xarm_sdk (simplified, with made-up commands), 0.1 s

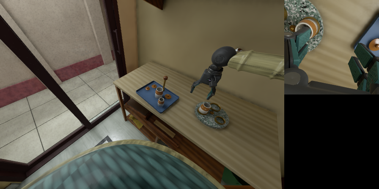R 671 -5 179, 0 0 -100, 0 100 0, 85. Camera 115 46 602, 56 41 -72, 59 -81 0
arm.set_servo_cartesian([671.5, -5.3, 178.6, -180.0, -0.1, 179.9])
arm.set_gripper_position(642)

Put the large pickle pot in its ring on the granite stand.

arm.set_servo_cartesian([665.8, 46.7, 175.4, -180.1, -0.1, 179.9])
